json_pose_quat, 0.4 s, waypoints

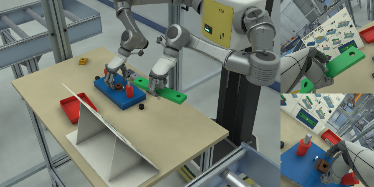R 657 -96 59, -1 0 -100, 99 11 -1, 60, tips 12 13 134, 26 89 136, 7 89 136, -11 43 71. L 623 226 196, 0 0 -100, -94 -35 0, 41, tips 14 -21 134, 26 -78 135, 7 -79 135, -11 -47 60. Base. Camera 1211 1151 986, -38 -71 -59, -86 51 -5
{"right": {"position": [0.657, -0.096, 0.059], "rotation": [0.002, -0.668, -0.744, 0.004], "gripper": 0.060, "thumb": [0.012, 0.013, 0.134], "index": [0.026, 0.089, 0.136], "middle": [0.007, 0.089, 0.136], "ring": [-0.011, 0.043, 0.071]}, "left": {"position": [0.623, 0.226, 0.196], "rotation": [0.002, -0.820, 0.572, 0.002], "gripper": 0.041, "thumb": [0.014, -0.021, 0.134], "index": [0.026, -0.078, 0.135], "middle": [0.007, -0.079, 0.135], "ring": [-0.011, -0.047, 0.060]}, "base": [0.000, 0.000, 0.000]}

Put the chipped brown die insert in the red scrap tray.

{"right": {"position": [0.657, -0.098, 0.050], "rotation": [-0.001, -0.669, -0.744, 0.000], "ring": [-0.011, 0.044, 0.071]}, "left": {"position": [0.622, 0.226, 0.199], "rotation": [0.001, -0.820, 0.572, 0.001], "gripper": 0.027, "thumb": [0.017, -0.064, 0.118], "index": [0.023, -0.056, 0.128], "middle": [0.005, -0.057, 0.127], "ring": [-0.011, -0.046, 0.060]}}
